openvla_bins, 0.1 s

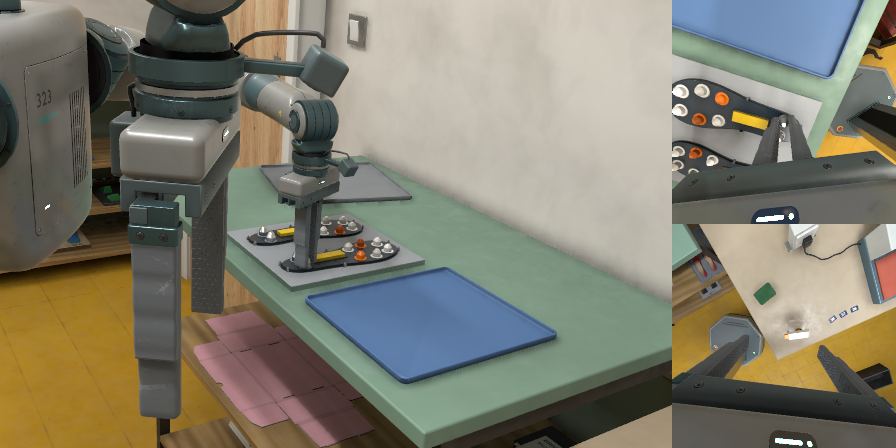R -105 82 534, -7 93 36, -5 35 -93, 128. L -56 62 1401, -7 93 36, -53 27 -80, 17. Base. Camera 595, 7 -93 -36

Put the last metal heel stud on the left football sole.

128 128 128 128 128 128 255 128 128 128 128 128 128 64 128 128 128
